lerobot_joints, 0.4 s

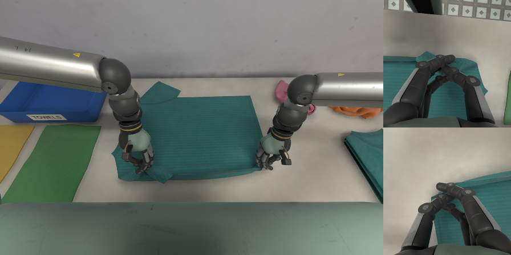R joints 103 56 -124 125 -73 8 65, 325 -286 69, -30 0 -95, 0 100 0, 0, tips 0 7 141, 23 -11 141, 0 20 153, -23 -11 140. L joints 106 39 -117 129 -70 26 87, 295 172 131, -44 -1 -90, -1 100 0, 0, tips 0 -2 141, 23 6 142, 0 -16 149, -23 5 141. Torso joints 739. Base. Head 0 58. Camera 123 -1 651, 53 0 -85, 0 -100 0
{"right_j1.pos": 102.8, "right_j2.pos": 56.1, "right_j3.pos": -124.3, "right_j4.pos": 125.5, "right_j5.pos": -73.4, "right_j6.pos": 8.3, "right_j7.pos": 65.3, "right_grip.pos": 0, "right_thumb_x.pos": 0.0, "right_thumb_y.pos": 6.9, "right_thumb_z.pos": 141.1, "right_index_x.pos": 23.0, "right_index_y.pos": -10.7, "right_index_z.pos": 140.7, "right_middle_x.pos": 0.0, "right_middle_y.pos": 19.7, "right_middle_z.pos": 152.7, "right_ring_x.pos": -23.0, "right_ring_y.pos": -11.4, "right_ring_z.pos": 140.4, "left_j1.pos": 106.2, "left_j2.pos": 38.7, "left_j3.pos": -117.5, "left_j4.pos": 128.7, "left_j5.pos": -70.0, "left_j6.pos": 25.6, "left_j7.pos": 87.0, "left_grip.pos": 0, "left_thumb_x.pos": 0.0, "left_thumb_y.pos": -1.8, "left_thumb_z.pos": 141.0, "left_index_x.pos": 23.0, "left_index_y.pos": 5.7, "left_index_z.pos": 141.6, "left_middle_x.pos": 0.0, "left_middle_y.pos": -16.4, "left_middle_z.pos": 149.4, "left_ring_x.pos": -23.0, "left_ring_y.pos": 4.7, "left_ring_z.pos": 141.3, "t1.pos": 739.1, "forward.pos": 0.0, "left.pos": 0.0, "turn_left.pos": 0.0, "pan.pos": -0.1, "tilt.pos": 57.9}

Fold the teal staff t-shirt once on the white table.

{"right_j1.pos": 101.9, "right_j2.pos": 53.0, "right_j3.pos": -123.9, "right_j4.pos": 118.9, "right_j5.pos": -74.1, "right_j6.pos": 12.4, "right_j7.pos": 61.8, "right_grip.pos": 0, "right_thumb_x.pos": 0.0, "right_thumb_y.pos": 20.5, "right_thumb_z.pos": 131.1, "right_index_x.pos": 23.0, "right_index_y.pos": -10.0, "right_index_z.pos": 140.5, "right_middle_x.pos": 0.0, "right_middle_y.pos": -13.5, "right_middle_z.pos": 139.0, "right_ring_x.pos": -23.0, "right_ring_y.pos": -11.2, "right_ring_z.pos": 140.3, "left_j1.pos": 105.6, "left_j2.pos": 36.0, "left_j3.pos": -119.9, "left_j4.pos": 120.1, "left_j5.pos": -70.5, "left_j6.pos": 27.3, "left_j7.pos": 80.2, "left_grip.pos": 0, "left_thumb_x.pos": 0.0, "left_thumb_y.pos": -16.4, "left_thumb_z.pos": 131.4, "left_index_x.pos": 23.0, "left_index_y.pos": 7.4, "left_index_z.pos": 140.7, "left_middle_x.pos": 0.0, "left_middle_y.pos": 7.7, "left_middle_z.pos": 140.2, "left_ring_x.pos": -23.0, "left_ring_y.pos": 4.5, "left_ring_z.pos": 141.3, "t1.pos": 740.3, "forward.pos": 0.2, "left.pos": 0.0, "turn_left.pos": 0.0, "pan.pos": -0.1, "tilt.pos": 57.9}
